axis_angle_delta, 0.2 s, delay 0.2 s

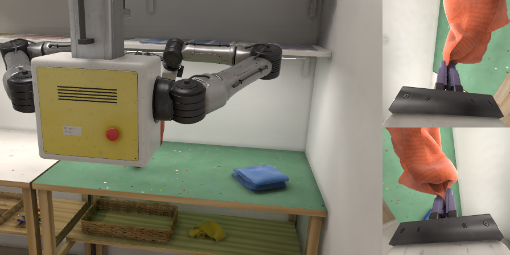R 493 -87 1190, 62 26 -74, 77 0 64, 4. L 492 84 1191, 62 -26 -74, -77 0 -64, 4. Base. Camera -984 -388 1456, 95 13 -29, 14 -99 3

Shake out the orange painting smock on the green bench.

right position: 0.0 0.0 4.0; gripper: 0.6
left position: 0.0 0.0 3.9; rotation: 0.48 -0.49 -0.72 0.2; gripper: 0.0
base: 0.0 0.0 0.0
